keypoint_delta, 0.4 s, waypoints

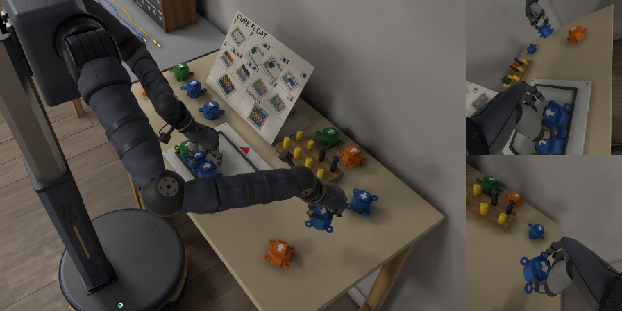R 240 972 689, 0 100 0, 92 0 39, 34, tips 15 12 124, 15 78 125, 6 45 64, -10 41 57, -22 41 52. L -84 1005 901, 0 100 0, -98 0 19, 41, tips 15 -8 124, 15 -85 125, 6 -44 67, -10 -40 60, -22 -40 54. Camera 1089, 0 74 68, 100 0 0

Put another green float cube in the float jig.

R427499540532501488471501513t500509499i501492499m500500500r499501499l500501499 L483495571509501510493501489t500499500i500499500m500500506r500500504l500501504
